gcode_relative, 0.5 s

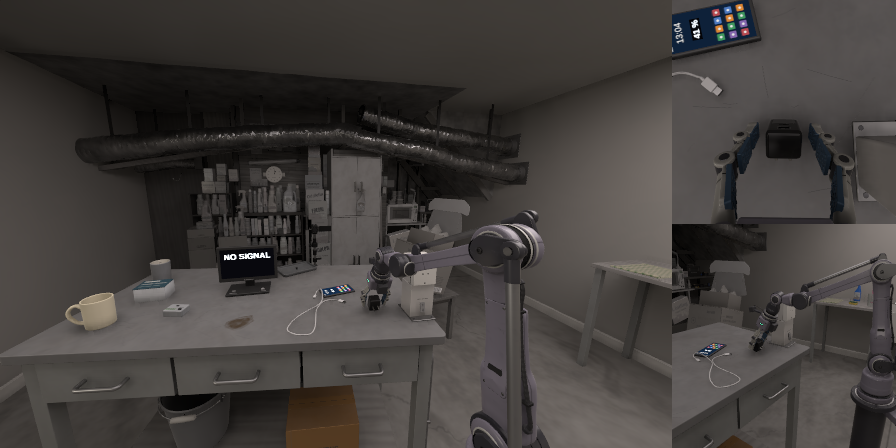R 392 -321 35, 29 -32 -90, -73 -68 0, 66. Camera 54 404 465, 57 -80 -17, -82 -58 0

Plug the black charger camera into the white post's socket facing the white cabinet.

G91 G1 X0.0 Y0.0 Z1.7 A0.0 B0.0 C0.0 S29.2
